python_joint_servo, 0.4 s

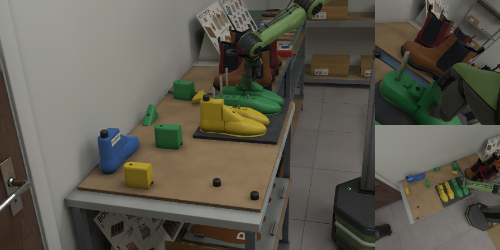R joints 47 40 15 -99 138, 357 -597 105, -4 -3 -100, -100 -6 4, 33, tips 15 23 124, 23 71 125, 6 70 125, -10 43 56. Torso joints 875. Base. Camera 2137 -195 746, -85 -33 -41, -33 94 -7
arm.servo_j([0.815, 0.699, 0.259, -1.733, 2.415])
arm.gripper.move(0.033)
arm.move_thumb(0.015, 0.023, 0.124)
arm.move_index(0.023, 0.071, 0.125)
arm.move_middle(0.006, 0.070, 0.125)
arm.move_ring(-0.010, 0.043, 0.056)
torso.move(0.875)
base.move(0.000, 0.000, 0.000)

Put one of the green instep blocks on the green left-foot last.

arm.servo_j([0.792, 0.698, 0.293, -1.751, 2.408])
arm.gripper.move(0.018)
arm.move_thumb(0.019, 0.068, 0.104)
arm.move_index(0.021, 0.047, 0.117)
arm.move_middle(0.005, 0.046, 0.115)
